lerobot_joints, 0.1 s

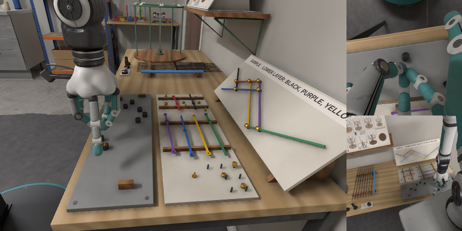R joints 23 44 129 -1 7 -38, 395 -145 51, 0 0 -100, 97 26 0, 0, tips 0 -8 145, 89 -29 145, 5 7 146, -4 6 145, -96 -32 142. Torso joints 734. Camera 425 -589 320, 29 82 -49, 95 -31 4
{"j1.pos": 23.5, "j2.pos": 44.1, "j3.pos": 128.6, "j4.pos": -0.6, "j5.pos": 7.2, "j6.pos": -38.0, "grip.pos": 0, "thumb_x.pos": 0.0, "thumb_y.pos": -8.2, "thumb_z.pos": 145.2, "index_x.pos": 89.1, "index_y.pos": -28.9, "index_z.pos": 145.3, "middle_x.pos": 4.8, "middle_y.pos": 7.0, "middle_z.pos": 145.8, "ring_x.pos": -4.4, "ring_y.pos": 6.4, "ring_z.pos": 145.4, "little_x.pos": -96.1, "little_y.pos": -31.7, "little_z.pos": 142.4, "t1.pos": 733.8}

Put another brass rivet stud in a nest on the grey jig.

{"j1.pos": 23.1, "j2.pos": 44.0, "j3.pos": 129.4, "j4.pos": 0.4, "j5.pos": 6.8, "j6.pos": -38.6, "grip.pos": 0, "thumb_x.pos": 0.0, "thumb_y.pos": -4.1, "thumb_z.pos": 142.8, "index_x.pos": 89.0, "index_y.pos": -29.0, "index_z.pos": 145.4, "middle_x.pos": 2.4, "middle_y.pos": 3.1, "middle_z.pos": 143.2, "ring_x.pos": -2.6, "ring_y.pos": 3.7, "ring_z.pos": 143.4, "little_x.pos": -99.3, "little_y.pos": -32.8, "little_z.pos": 140.1, "t1.pos": 733.8}
